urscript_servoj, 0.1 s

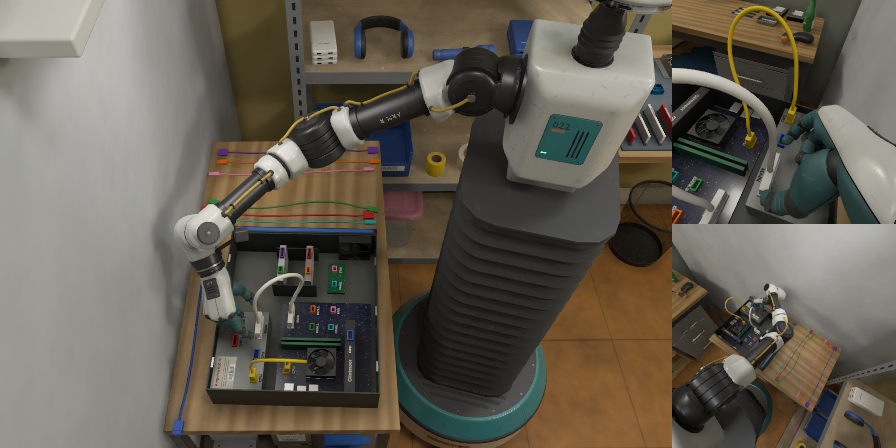R joints 11 59 60 103 -74 -38, 385 -535 126, -11 47 -88, 97 23 0, 39, tips 15 10 124, 15 84 125, 6 44 74, -10 41 65, -22 40 59. Torso joints 445. Base. Camera 869 -213 1215, -57 -16 -81, -26 96 0
servoj([0.1952, 1.0369, 1.0387, 1.7948, -1.2844, -0.6704])
rq_move(151)
set_thumb([0.015, 0.010, 0.124])
set_index([0.015, 0.084, 0.125])
set_middle([0.006, 0.044, 0.074])
set_ring([-0.010, 0.041, 0.065])
set_little([-0.022, 0.040, 0.059])
set_torso([0.445])
set_base([0.000, 0.000, 0.0000])

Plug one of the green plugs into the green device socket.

servoj([0.3106, 1.0289, 1.0082, 1.7271, -1.3584, -0.6255])
rq_move(150)
set_thumb([0.016, 0.009, 0.124])
set_index([0.015, 0.084, 0.126])
set_ring([-0.010, 0.040, 0.066])
set_little([-0.022, 0.040, 0.058])
set_base([0.000, 0.000, 0.0001])
